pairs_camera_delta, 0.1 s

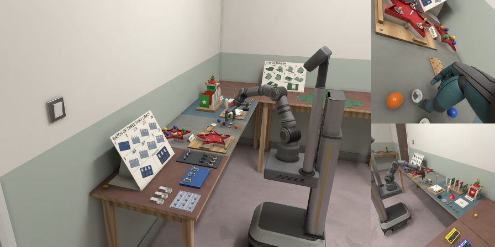R 318 -24 2242, 1 93 37, -96 11 -27, 25, tips 12 13 105, 12 65 105, 6 36 62. Base. Camera 1640, -1 -93 -37

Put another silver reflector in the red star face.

position x=+0 y=+11 z=+4 grip=+1 thumb thumb_x=+0 thumb_y=+0 thumb_z=+0 index index_x=+0 index_y=+0 index_z=+0 middle middle_x=+0 middle_y=+0 middle_z=+0 | base forward=+0 left=+0 turn_left=+0.0
